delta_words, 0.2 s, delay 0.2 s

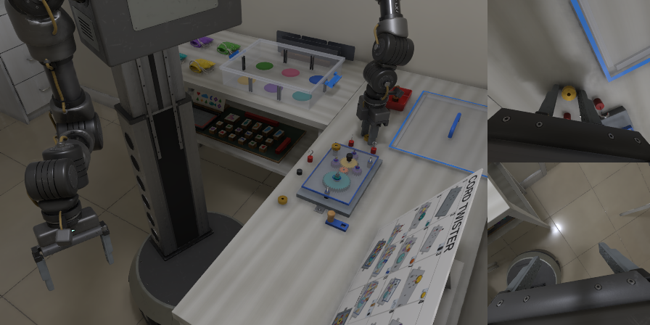R -362 694 503, 4 97 -26, -80 -13 -58, 110. L 352 775 1029, 0 100 0, 21 0 -98, 37. Base. Camera 789, -3 64 77, 100 4 0

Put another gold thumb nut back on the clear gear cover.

R right 0 tipaway 0 L right 0 tipaway 0 close 37 B500500500
